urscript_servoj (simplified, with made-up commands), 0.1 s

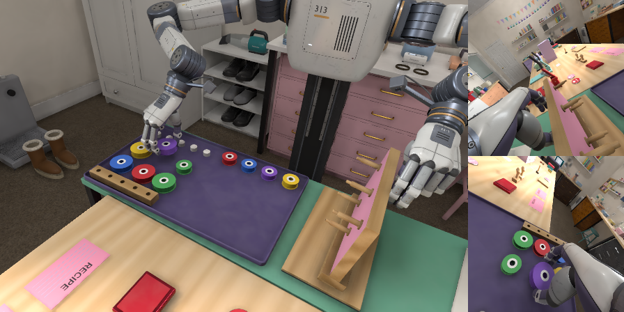R joints 61 64 -73 115 40 -73 74, 545 -310 52, 0 2 -100, 95 -31 -1, 51, tips 16 12 125, 24 78 125, 6 78 126, -10 40 58, -21 40 52. L joints 110 63 -119 119 40 -43 81, 587 237 163, 28 -16 -95, -96 4 -29, 46, tips 15 -16 124, 23 -77 125, 7 -77 125, -10 -40 66, -21 -39 59. Torso joints 646. Base. Camera 1085 122 535, -73 -31 -60, -43 90 6
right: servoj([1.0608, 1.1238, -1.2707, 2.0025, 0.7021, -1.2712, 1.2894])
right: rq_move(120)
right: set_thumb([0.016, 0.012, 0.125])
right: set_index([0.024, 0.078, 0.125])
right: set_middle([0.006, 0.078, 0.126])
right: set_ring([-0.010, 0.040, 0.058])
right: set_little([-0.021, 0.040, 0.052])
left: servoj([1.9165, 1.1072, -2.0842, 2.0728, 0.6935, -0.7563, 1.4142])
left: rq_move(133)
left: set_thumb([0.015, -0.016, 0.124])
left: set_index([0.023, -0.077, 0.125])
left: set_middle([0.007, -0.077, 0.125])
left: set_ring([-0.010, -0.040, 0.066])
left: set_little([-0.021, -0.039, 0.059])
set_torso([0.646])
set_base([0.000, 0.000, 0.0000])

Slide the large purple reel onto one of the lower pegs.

right: servoj([1.0816, 1.0906, -1.2184, 1.9952, 0.8020, -1.2749, 1.3189])
right: rq_move(159)
right: set_thumb([0.015, 0.023, 0.124])
right: set_index([0.023, 0.072, 0.125])
right: set_middle([0.006, 0.071, 0.124])
right: set_ring([-0.010, 0.041, 0.057])
right: set_little([-0.021, 0.041, 0.051])
left: servoj([1.9166, 1.1062, -2.0842, 2.0723, 0.6940, -0.7563, 1.4137])
left: set_thumb([0.015, -0.015, 0.125])
left: set_index([0.023, -0.078, 0.125])
set_base([0.000, 0.000, -0.0003])
